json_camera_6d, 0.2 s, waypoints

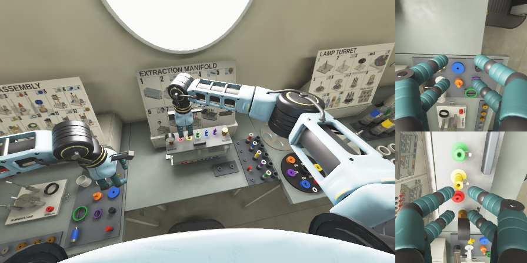R -57 0 631, -4 60 80, 25 78 -57, 16, tips 19 -16 131, 19 16 131, -19 16 131, -19 -17 131. L -265 145 504, 0 57 82, 21 80 -55, 32, tips 19 24 131, 19 -24 131, -19 -24 131, -19 23 131. Base. Head -5 55. Camera 717, 0 -57 -82
{"right": {"position": [-0.057, 0.000, 0.631], "rotation": [0.968, -0.175, 0.181, 0.248, 0.782, -0.571], "gripper": 0.016, "thumb": [0.019, -0.016, 0.131], "index": [0.019, 0.016, 0.131], "middle": [-0.019, 0.016, 0.131], "ring": [-0.019, -0.017, 0.131]}, "left": {"position": [-0.265, 0.145, 0.504], "rotation": [0.977, -0.175, 0.118, 0.211, 0.805, -0.555], "gripper": 0.032, "thumb": [0.019, 0.024, 0.131], "index": [0.019, -0.024, 0.131], "middle": [-0.019, -0.024, 0.131], "ring": [-0.019, 0.023, 0.131]}, "base": [0.000, 0.000, 0.000], "head": [-0.089, 0.961]}

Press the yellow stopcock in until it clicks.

{"right": {"position": [-0.057, 0.000, 0.635], "rotation": [0.977, -0.166, 0.135, 0.214, 0.800, -0.561], "gripper": 0.006, "thumb": [0.019, -0.011, 0.131], "index": [0.019, 0.010, 0.131], "middle": [-0.019, 0.011, 0.131], "ring": [-0.019, -0.014, 0.131]}, "left": {"position": [-0.265, 0.145, 0.504], "rotation": [0.977, -0.175, 0.118, 0.211, 0.805, -0.554], "gripper": 0.032, "thumb": [0.019, 0.024, 0.131], "index": [0.019, -0.025, 0.131], "middle": [-0.019, -0.023, 0.131], "ring": [-0.019, 0.023, 0.130]}, "base": [0.000, 0.000, 0.000], "head": [-0.092, 0.960]}
